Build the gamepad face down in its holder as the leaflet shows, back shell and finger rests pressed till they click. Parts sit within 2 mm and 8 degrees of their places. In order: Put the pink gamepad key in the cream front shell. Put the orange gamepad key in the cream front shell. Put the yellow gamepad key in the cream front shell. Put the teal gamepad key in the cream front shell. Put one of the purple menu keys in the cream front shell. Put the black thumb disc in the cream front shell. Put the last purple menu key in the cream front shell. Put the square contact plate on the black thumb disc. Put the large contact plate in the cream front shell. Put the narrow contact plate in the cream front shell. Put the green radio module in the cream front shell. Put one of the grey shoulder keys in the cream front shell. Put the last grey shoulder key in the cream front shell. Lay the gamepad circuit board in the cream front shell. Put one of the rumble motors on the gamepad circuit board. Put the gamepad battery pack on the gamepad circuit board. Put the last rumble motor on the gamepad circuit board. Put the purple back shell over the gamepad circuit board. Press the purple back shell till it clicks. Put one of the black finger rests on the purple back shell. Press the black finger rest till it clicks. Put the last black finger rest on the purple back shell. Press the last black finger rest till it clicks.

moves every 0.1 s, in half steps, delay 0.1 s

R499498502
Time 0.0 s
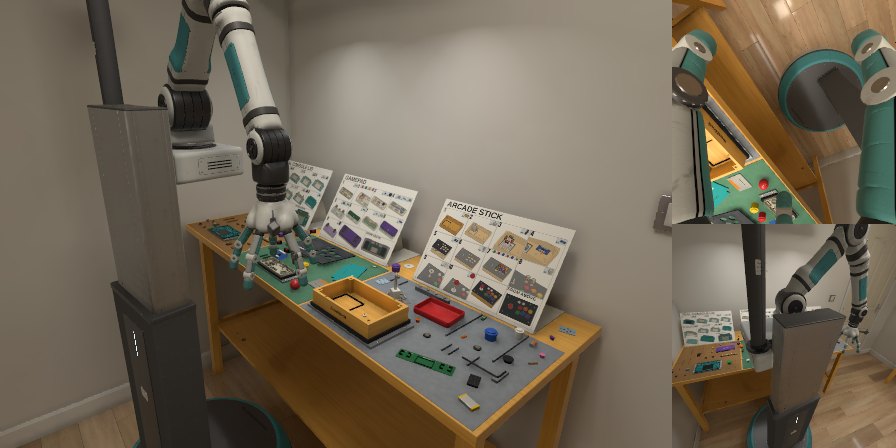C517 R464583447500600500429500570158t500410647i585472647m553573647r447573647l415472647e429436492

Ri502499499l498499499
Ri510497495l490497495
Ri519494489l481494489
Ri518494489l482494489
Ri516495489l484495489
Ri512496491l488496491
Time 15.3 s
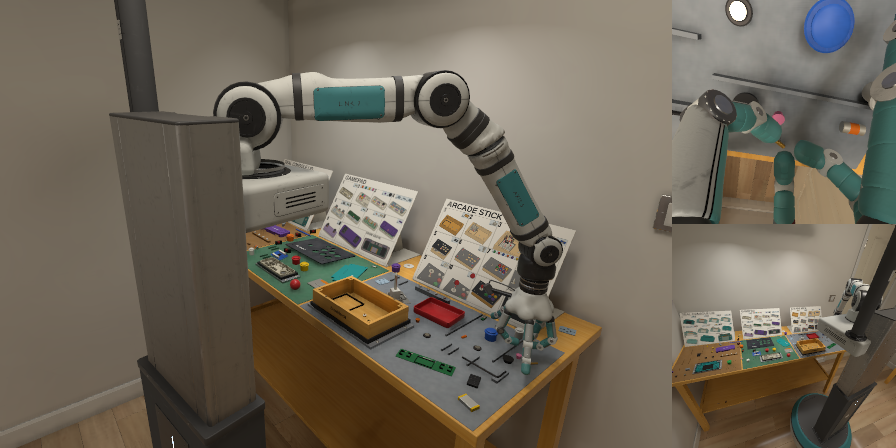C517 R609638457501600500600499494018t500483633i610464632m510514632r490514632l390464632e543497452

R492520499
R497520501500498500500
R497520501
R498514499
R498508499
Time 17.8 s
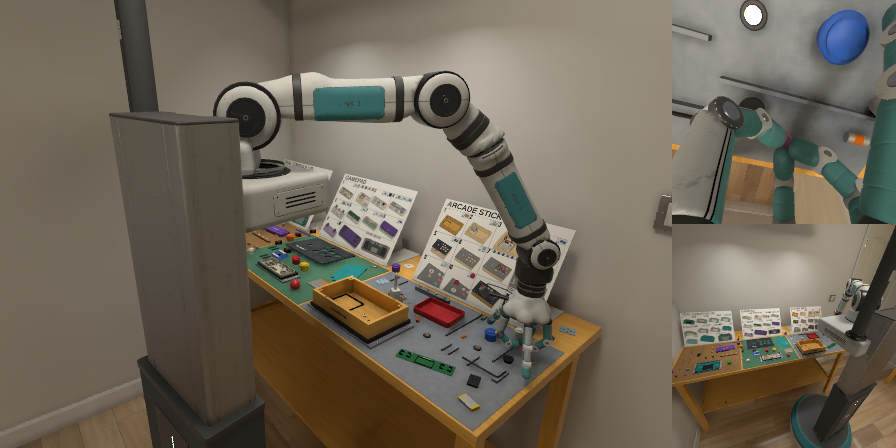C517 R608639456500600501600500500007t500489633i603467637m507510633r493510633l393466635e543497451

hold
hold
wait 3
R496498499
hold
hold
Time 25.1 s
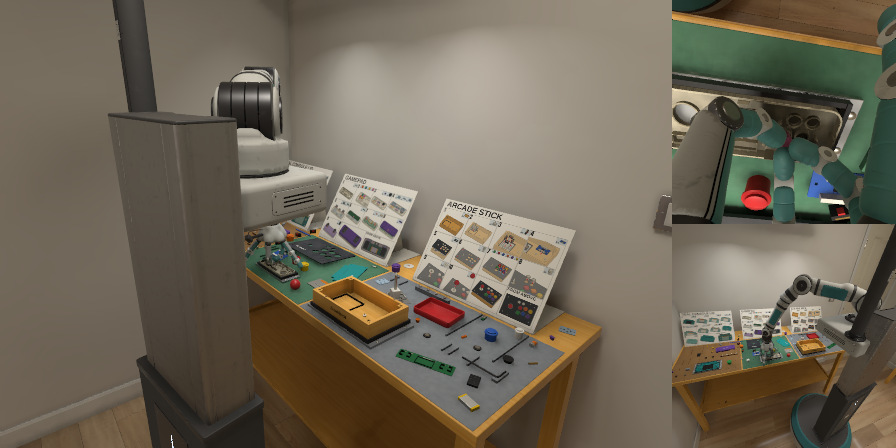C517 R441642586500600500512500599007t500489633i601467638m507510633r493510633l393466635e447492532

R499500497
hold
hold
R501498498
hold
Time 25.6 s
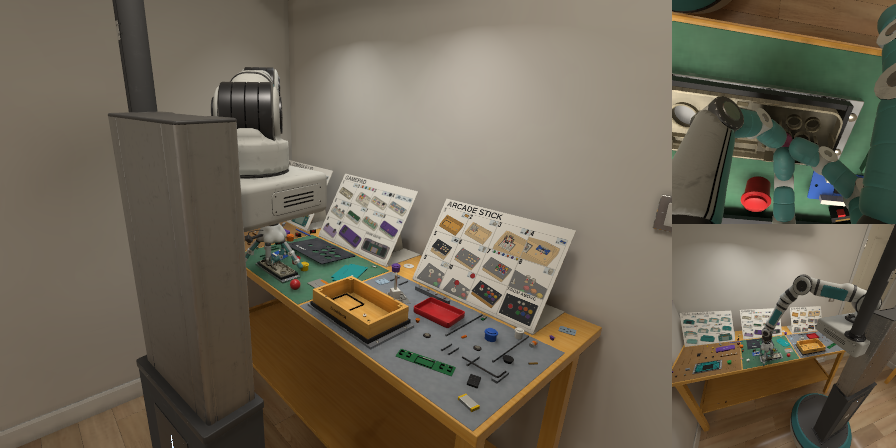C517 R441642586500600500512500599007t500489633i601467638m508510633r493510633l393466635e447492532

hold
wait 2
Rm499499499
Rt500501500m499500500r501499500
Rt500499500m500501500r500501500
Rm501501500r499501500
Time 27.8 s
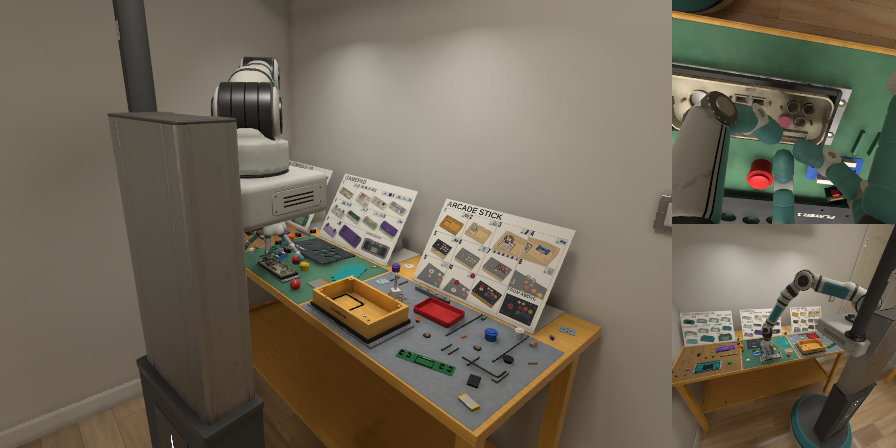C517 R441635586500600500512500599014t500484632i612463629m509512632r491512633l389464631e447485531

Rl497499497
hold
Rt500499500m501501500r499502500l496499496
hold
Rt500499500
Rm500501500l497499497
hold
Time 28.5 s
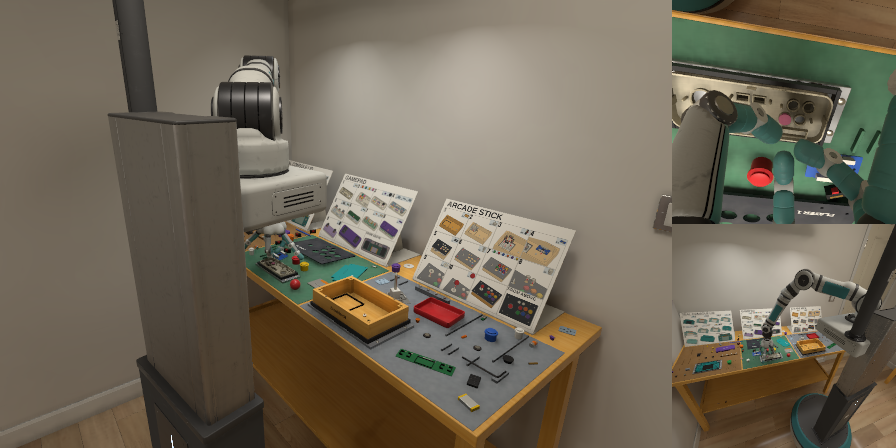C517 R441634586500600500512500599017t500483632i612463629m510513633r490514633l389464631e447485531

hold
B498502500
Rl498499498 B491508500
B482516500
B476522500
Rl500500499 B474523500
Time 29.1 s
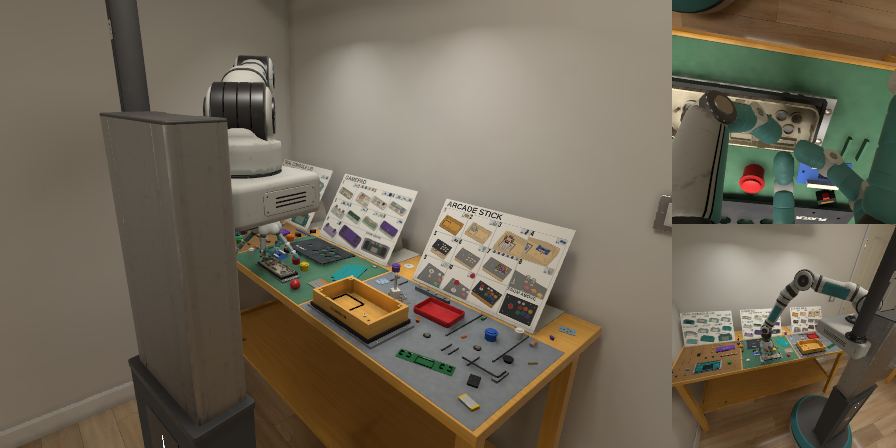C517 R435634585500600500512500599018t500483632i612463629m510514633r490514633l387463629e442485531

B476521500
R505496498499500502500 B483515500
Rl497499497 B493507500
R507498498l496499496
Rl496499496
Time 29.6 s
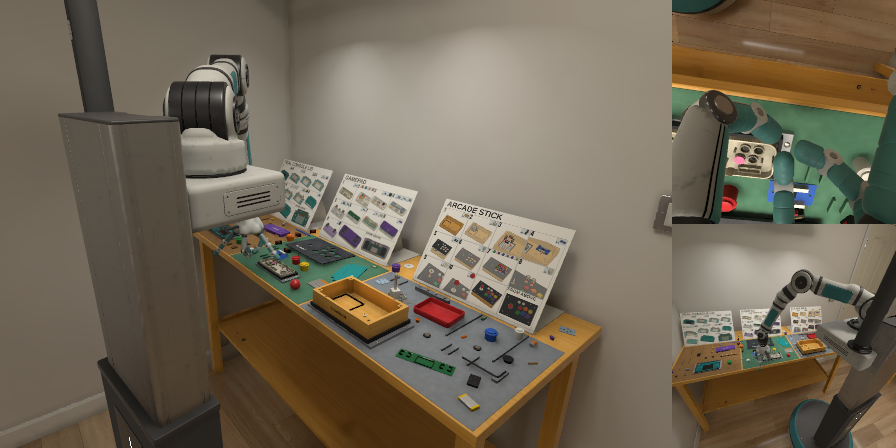C517 R422634585500600500512500599018t500483632i612463629m510514633r490514633l390464632e428485530

hold
Rl496499496
Rl496499496
hold
hold
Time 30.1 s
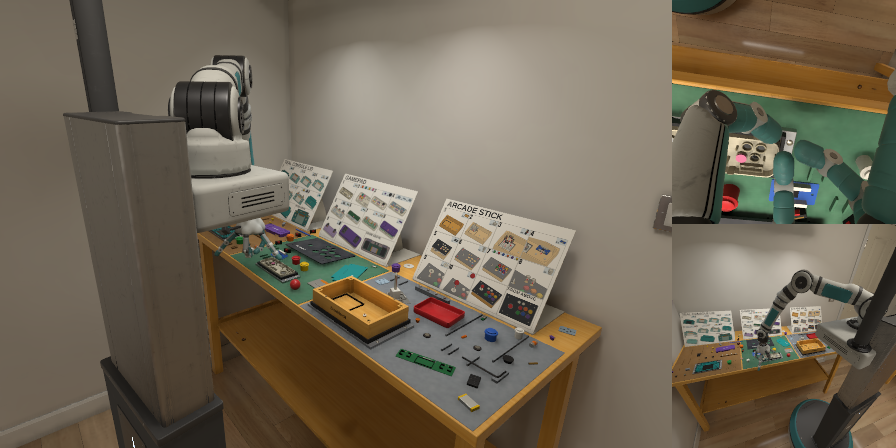C517 R423634585500600500512500599018t500483632i612463629m510514633r490514633l389464631e428485530

hold
R513490490
R526482478500502500500
R545476466499504497500
R564476456499506497500
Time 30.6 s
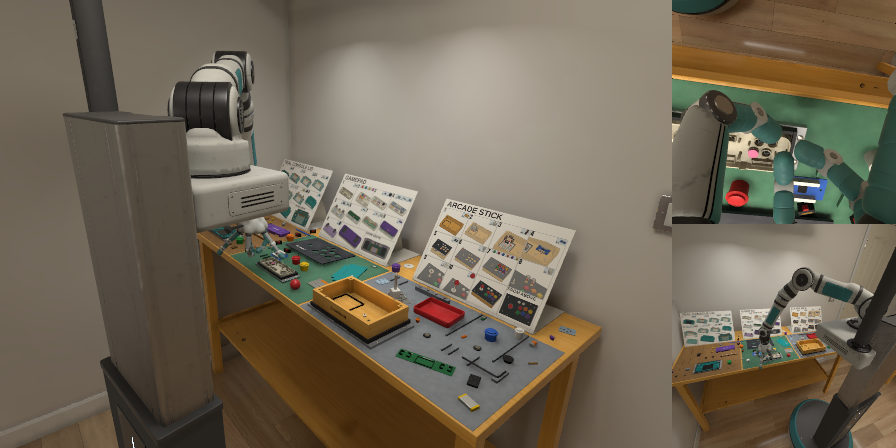C517 R427632582500600499513501599018t500483632i612463629m510514633r490514633l389464631e430483530

R577478446499510497500
R585478441497512497500
R588478438497512497500
R588480438498512495500
R588484438498512495500
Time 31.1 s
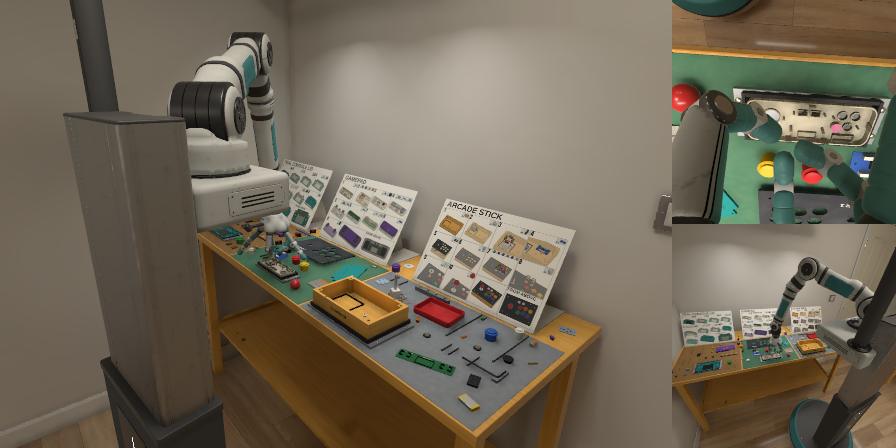C517 R449626567502600498523502597018t500483632i612463629m510514633r490514633l389464631e442472526

R588484440496514494500
R588484438496516494500
R590484438498516493500
R590486438498516493500
R588486440497516492500
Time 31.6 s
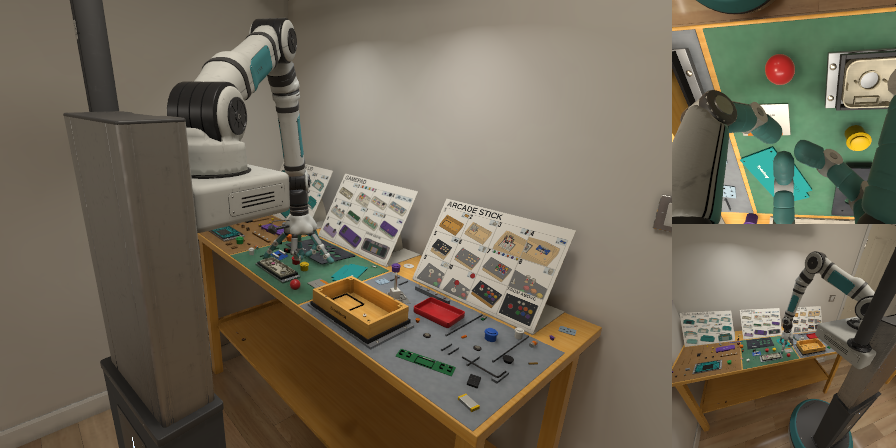C517 R474623551507600495536502593018t500483632i612463629m510514633r490514633l389464631e458465520

R588486440497518492500
R588486438497518492500
R588488438497518492500
R588490438497518492500
R590490440498516493500
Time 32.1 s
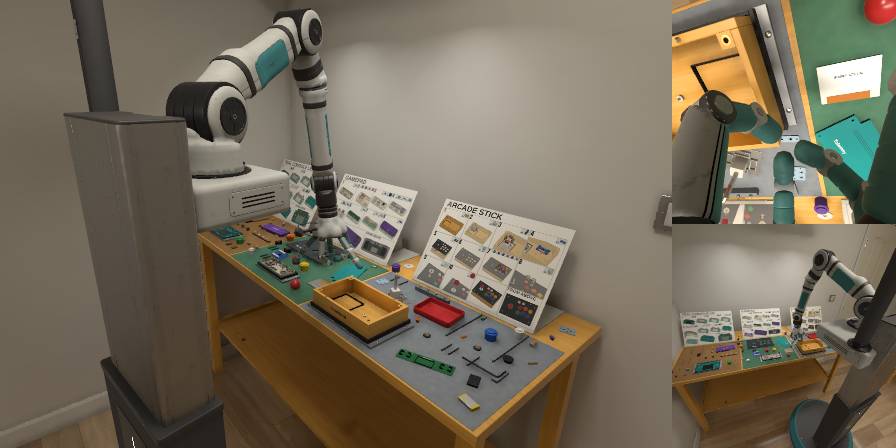C517 R498620534512599490551502586018t500483632i612463629m510514633r490514633l389464631e473461512

R590490438499516491500
R590492438499518491500
R588494438499518491500
R588494438499516491500
R590494438498516493500
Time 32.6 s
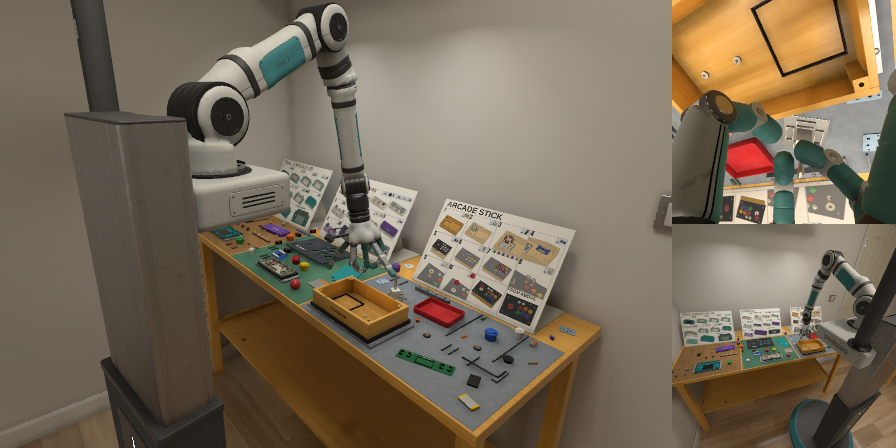C517 R523618518517598488565499576018t500483632i612463629m510514633r490514633l389464631e488461501

R590496438498516493500
R588498438499514491500
R588500440499514491500
R590502440498514493500
R588506438498512493500
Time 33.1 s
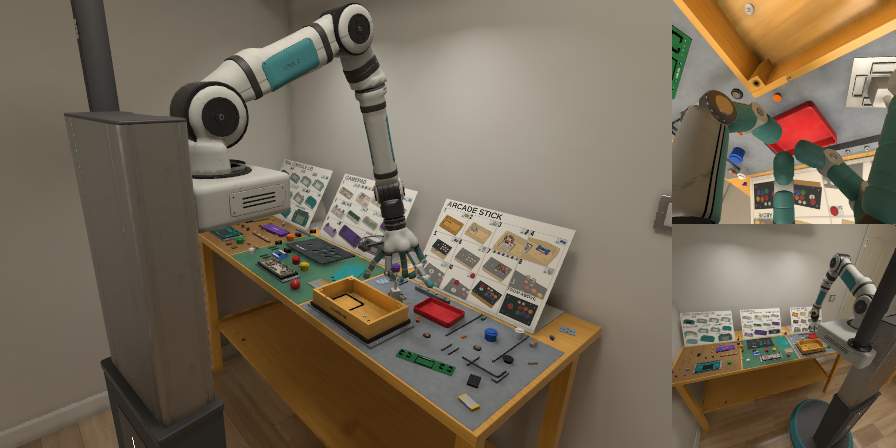C517 R548618501521597484575495566018t500483632i612463629m510514633r490514633l389464631e500463489

R588510438498512493500
R583516442500510494500
R576520448500508494500
R563524458500506496500
R547530467499504497500
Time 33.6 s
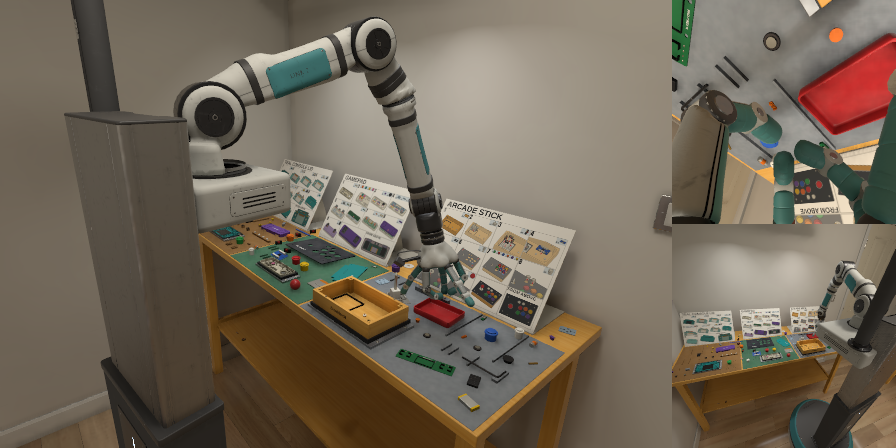C517 R571622486524595482580491559018t500483632i612463629m510514633r490514633l389464631e511471478

R527530480501502498500
R513524490
R503512497
hold
hold
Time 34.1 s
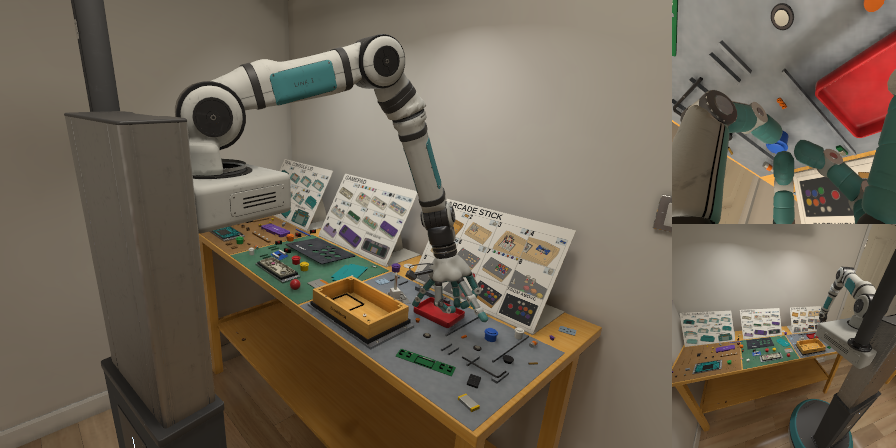C517 R576629482524595482581491558018t500483632i612463629m510514633r490514633l389464631e516480475

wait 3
R498500499
R496500500
hold
R498498499
hold
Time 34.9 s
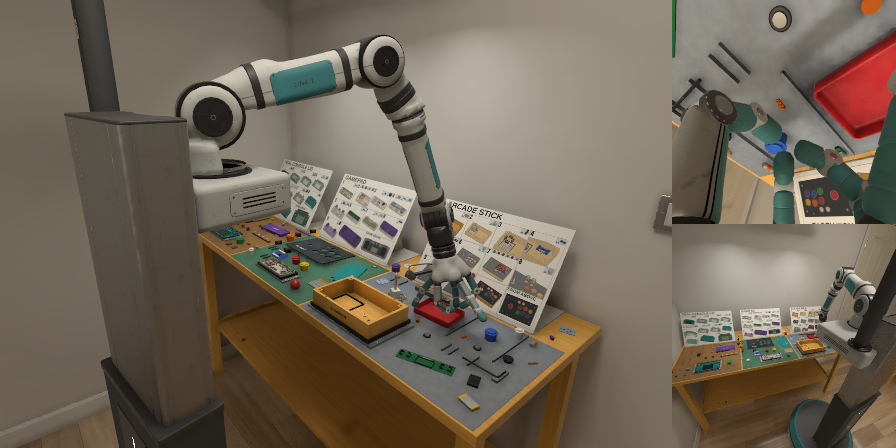C517 R576629482524595482581491558018t500483632i612463629m510514633r490514633l389464631e515480476

hold
R498510499
R497522501
R497528501498502499500
R500526500
R498524499501500498500
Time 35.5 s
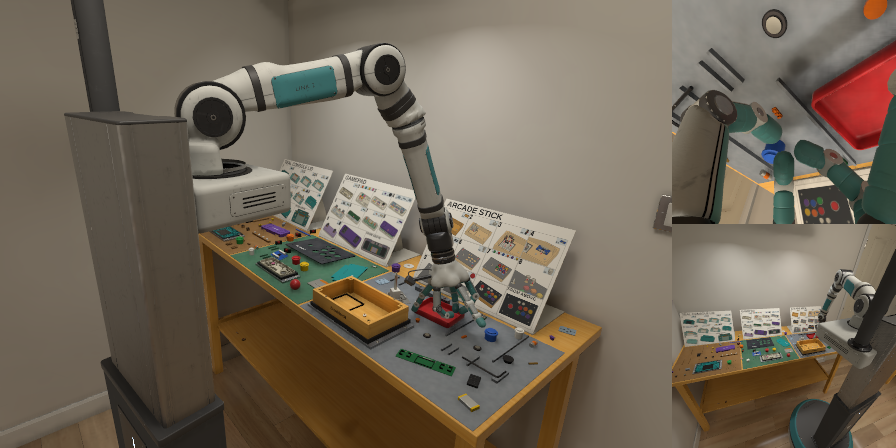C517 R576634483524595480581491557018t500483632i612463629m510514633r490514633l389464631e516483476

R499516497
R497510497
hold
R500500496
R502498490
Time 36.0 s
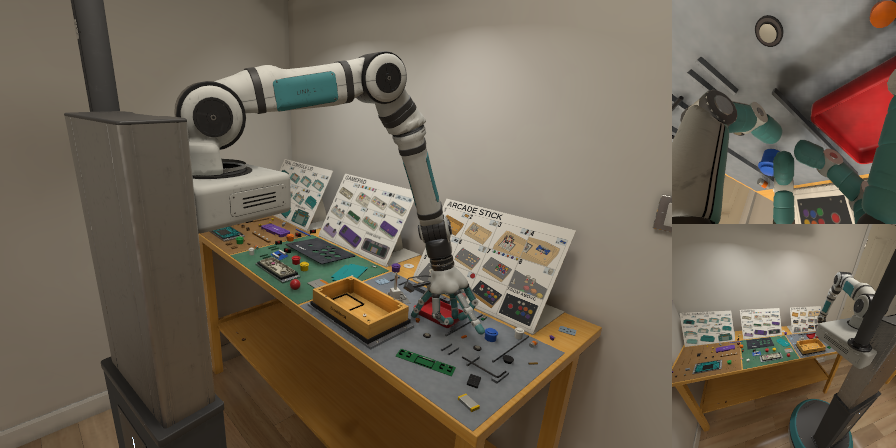C517 R576638483525595481581490557018t500483632i612463629m510514633r490514633l389464631e517487477

R502498488
R502498488
R502498488
R502498488
R504498489
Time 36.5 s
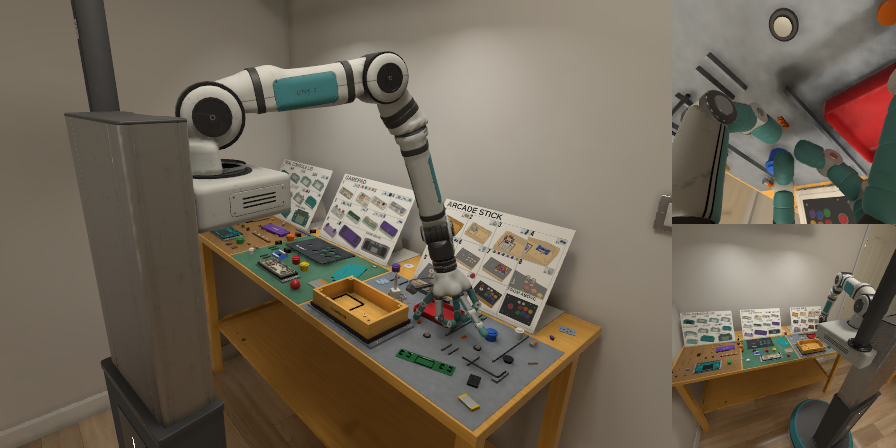C517 R577638480525595481581490557018t500483632i612463629m510514633r490514633l389464631e518487475

R504498489
R502498488
R502498490
R502498490
R502498488
